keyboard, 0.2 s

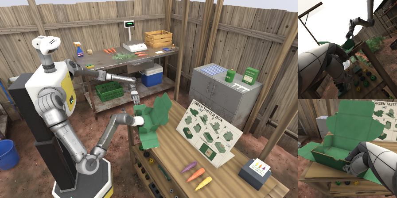R -82 901 963, -11 86 49, 97 -1 23, 0, tips 17 41 133, 24 54 134, 8 54 134, -11 54 130. L -130 980 1320, 20 77 -61, -24 64 73, 58, tips 13 -13 134, 24 -88 135, 7 -87 135, -12 -88 131. Base. Camera 1822, 0 57 82, 100 0 0

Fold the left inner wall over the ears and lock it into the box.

L> f3 k1 l1
